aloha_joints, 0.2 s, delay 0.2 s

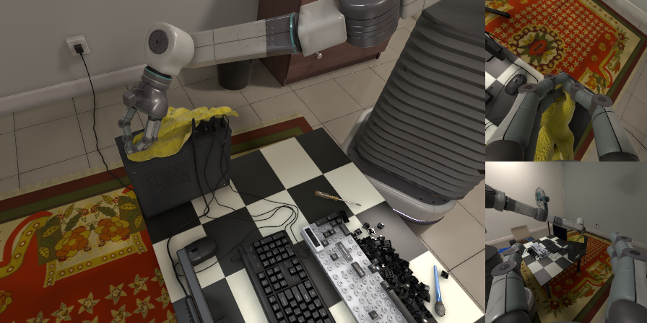R joints 65 12 -15 76 112 -95 32, 650 -38 649, -28 96 -7, 96 29 3, 126, tips 0 -75 146, 12 74 147, -12 74 147. L joints 60 49 -56 36 32 -59 -174, 602 827 292, 6 63 -77, 99 4 11, 0, tips 0 4 146, 12 -5 147, -12 -5 147. Torso joints 166. Camera 170 1085 839, 29 -53 -80, -84 -54 5
[1.052, 0.861, -0.972, 0.634, 0.555, -1.023, -3.042, 0.00, 0.000, 0.004, 0.146, 0.012, -0.005, 0.147, -0.012, -0.005, 0.147, 1.130, 0.217, -0.262, 1.328, 1.947, -1.657, 0.561, 1.00, 0.000, -0.075, 0.146, 0.012, 0.074, 0.147, -0.012, 0.074, 0.147, 0.166]

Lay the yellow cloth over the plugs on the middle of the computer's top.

[1.082, 0.855, -1.033, 0.594, 0.587, -0.993, -3.040, 0.00, 0.000, -0.024, 0.128, 0.012, 0.016, 0.135, -0.012, 0.018, 0.134, 1.130, 0.217, -0.261, 1.329, 1.948, -1.657, 0.561, 1.00, 0.000, -0.075, 0.146, 0.012, 0.074, 0.147, -0.012, 0.074, 0.147, 0.166]
